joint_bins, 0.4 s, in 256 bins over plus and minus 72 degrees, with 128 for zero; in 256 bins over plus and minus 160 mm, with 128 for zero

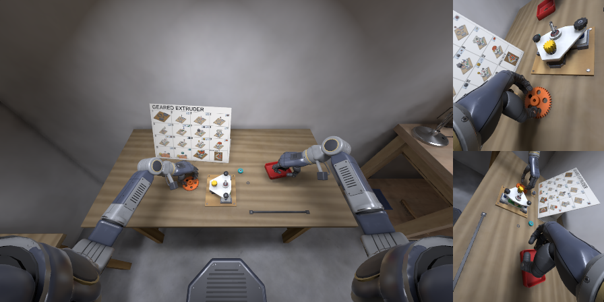R joints 61 44 -66 79 74 -83 -66, 482 -251 127, 0 1 -100, 33 94 1, 10, tips 17 29 107, 17 65 108, 6 43 74, -10 40 66, -22 39 59. L joints 58 33 -75 78 57 -59 -44, 505 182 40, 0 0 -100, -66 76 0, 39, tips 15 -20 124, 23 -74 125, 6 -74 125, -10 -40 66, -21 -39 59. Torso joints 716. Base. Head 0 50. Camera 111 0 733, 64 0 -77, 0 -100 0

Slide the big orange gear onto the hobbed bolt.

128 128 128 128 128 128 128 28 128 128 128 128 128 128 128 128 128 128 128 128 128 128 128 128 128 126 124 130 133 125 103 128 128 128 128 128 128 128 128 128 128 128 128 128 128 128 128 128 128 128 128 128
